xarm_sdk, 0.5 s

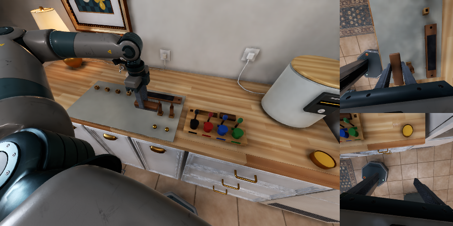R 370 -425 1226, 0 0 -100, 0 -100 0, 128. L 428 364 1073, 0 0 -100, 97 26 0, 35. Base. Head 30 50. Camera 121 38 1504, 56 32 -77, 50 -87 0
right.set_servo_cartesian([370.2, -424.5, 1226.3, 180.0, 0.2, 0.0])
right.set_gripper_position(850)
left.set_servo_cartesian([427.8, 364.5, 1073.3, -180.0, -0.1, 104.8])
left.set_gripper_position(232)
base.move(0.0, 0.0, 0.0)
head.move(30.0, 49.9)

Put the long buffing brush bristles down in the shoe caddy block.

right.set_servo_cartesian([369.9, -424.9, 1226.3, 180.0, 0.1, 0.0])
left.set_servo_cartesian([511.7, 251.0, 1090.8, -180.1, 0.2, 104.8])
left.set_gripper_position(1)
base.move(-0.1, 0.0, 0.0)
